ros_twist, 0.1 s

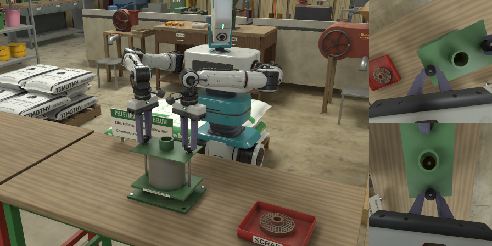R 566 -87 231, 0 0 -100, 99 -13 0, 34. L 553 110 239, 0 0 -100, -23 -97 0, 34. Base. Camera 1768 794 879, -80 -47 -37, -50 87 -1

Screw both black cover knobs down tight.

right_twist: {linear: {x: 0.001, y: -0.004, z: 0.000}, angular: {x: 0.00, y: 0.00, z: -1.14}}
right_gripper: {position: 0.025}
left_twist: {linear: {x: 0.000, y: 0.000, z: 0.000}, angular: {x: -0.02, y: 0.02, z: -1.13}}
left_gripper: {position: 0.000}
cmd_vel: {linear: {x: 0.000, y: 0.000}, angular: {z: 0.00}}
